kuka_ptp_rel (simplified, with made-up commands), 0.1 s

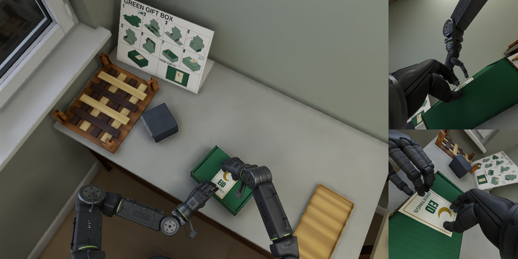R joints 82 15 -83 64 97 -59 -28, 606 26 92, -1 -3 -100, 31 95 -4, 32, tips 13 17 104, 17 62 105, 4 61 105, -11 63 102, -23 64 92. L joints 49 44 -88 122 133 63 -78, 517 49 87, 79 -28 -54, -53 13 -84, 26, tips 13 -20 104, 17 -58 105, 3 -59 105, -10 -59 102, -23 -61 92. Torso joints 610. Base. Camera 263 -15 1316, 33 19 -93, 50 -87 0

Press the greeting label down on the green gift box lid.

R: PTP_REL {A1 -0.25, A2 -0.10, A3 -0.03, A4 -0.18, A5 -0.10, A6 0.18, A7 -0.15}
R: GRIP(31.5)
L: GRIP(26.3)
